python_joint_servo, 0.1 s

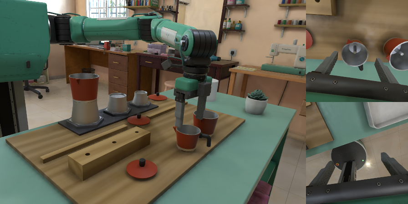R joints 108 52 -80 133 -65 100 -97, 380 -197 266, 1 0 -100, 0 -100 0, 110. L joints 97 36 -103 63 -81 84 27, 749 334 106, 0 0 -100, -4 100 0, 88. Torso joints 594. Base. Camera 1099 -144 337, -69 65 -31, 67 74 6
right.servo_j([1.891, 0.916, -1.392, 2.316, -1.138, 1.747, -1.685])
right.gripper.move(0.110)
left.servo_j([1.686, 0.634, -1.804, 1.092, -1.419, 1.464, 0.475])
left.gripper.move(0.088)
torso.move(0.594)
base.move(0.000, 0.000, 0.000)

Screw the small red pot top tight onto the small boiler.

left.servo_j([1.684, 0.634, -1.804, 1.093, -1.419, 1.462, 0.475])
